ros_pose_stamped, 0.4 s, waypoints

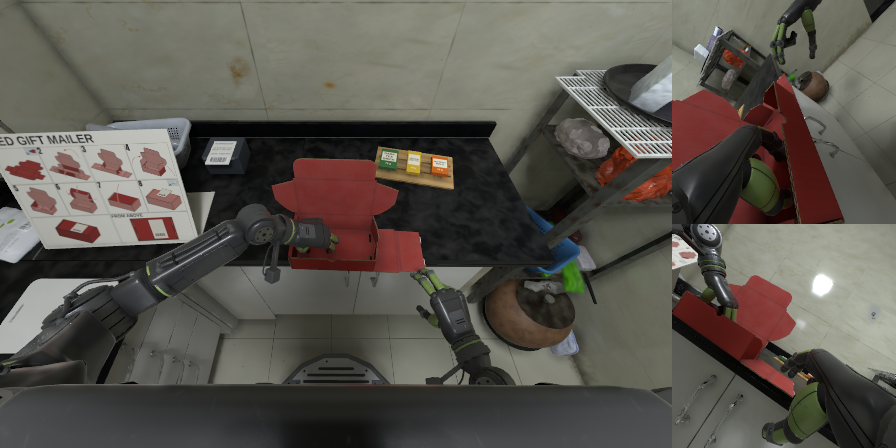R 309 -204 809, 67 26 -70, 69 14 71, 75, tips 15 2 124, 24 92 125, 6 92 125, -10 40 67, -22 39 60. L 428 50 812, 26 -1 -97, -13 99 -5, 42, tips 15 -19 124, 24 -75 125, 6 -75 125, -10 -40 66, -21 -39 59. Base. Head 0 55. Camera 89 0 1412, 58 0 -82, 0 -100 0
right_pose: {position: {x: 0.3086, y: -0.2037, z: 0.8092}, orientation: {x: 0.565, y: 0.728, z: 0.332, w: 0.201}}
right_gripper: {position: 0.0751}
right_thumb: {thumb_x: 0.0152, thumb_y: 0.0018, thumb_z: 0.1243}
right_index: {index_x: 0.0237, index_y: 0.0921, index_z: 0.1255}
right_middle: {middle_x: 0.0059, middle_y: 0.0916, middle_z: 0.1253}
right_ring: {ring_x: -0.0101, ring_y: 0.0400, ring_z: 0.0666}
right_little: {little_x: -0.0216, little_y: 0.0391, little_z: 0.0600}
left_pose: {position: {x: 0.4281, y: 0.0502, z: 0.8119}, orientation: {x: -0.070, y: 0.989, z: -0.015, w: 0.128}}
left_gripper: {position: 0.0415}
left_thumb: {thumb_x: 0.0148, thumb_y: -0.0185, thumb_z: 0.1239}
left_index: {index_x: 0.0236, index_y: -0.0749, index_z: 0.1254}
left_middle: {middle_x: 0.0064, middle_y: -0.0753, middle_z: 0.1253}
left_ring: {ring_x: -0.0098, ring_y: -0.0402, ring_z: 0.0660}
left_little: {little_x: -0.0211, little_y: -0.0391, little_z: 0.0591}
base: {forward: 0.0000, left: 0.0000, turn_left: 0.000}
head: {pan: 0.002, tilt: 0.960}

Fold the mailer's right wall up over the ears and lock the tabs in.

right_pose: {position: {x: 0.3082, y: -0.2033, z: 0.7676}, orientation: {x: 0.558, y: 0.699, z: 0.349, w: 0.279}}
right_gripper: {position: 0.0748}
right_thumb: {thumb_x: 0.0153, thumb_y: 0.0018, thumb_z: 0.1248}
right_index: {index_x: 0.0238, index_y: 0.0928, index_z: 0.1256}
right_middle: {middle_x: 0.0061, middle_y: 0.0919, middle_z: 0.1248}
right_little: {little_x: -0.0214, little_y: 0.0391, little_z: 0.0601}
left_pose: {position: {x: 0.4270, y: 0.0505, z: 0.8006}, orientation: {x: -0.067, y: 0.990, z: -0.019, w: 0.121}}
left_gripper: {position: 0.0262}
left_thumb: {thumb_x: 0.0190, thumb_y: -0.0240, thumb_z: 0.1244}
left_index: {index_x: 0.0236, index_y: -0.0750, index_z: 0.1255}
left_ring: {ring_x: -0.0098, ring_y: -0.0402, ring_z: 0.0656}
left_little: {little_x: -0.0216, little_y: -0.0393, little_z: 0.0580}
base: {forward: 0.0001, left: -0.0001, turn_left: -0.001}
